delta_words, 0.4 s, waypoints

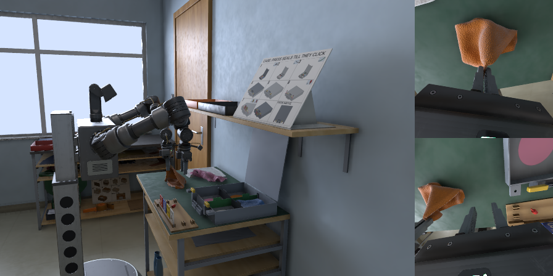R -124 459 1580, -4 99 10, 38 11 -92, 34. L -233 496 1759, 5 100 -6, -2 -6 -100, 5. Base. Camera 1381, 0 17 99, 100 -1 0

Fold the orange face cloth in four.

R right 0 L left 8 up 31 away 38 tipnear 2 cw 14 tipright 2 open 1 B500500500
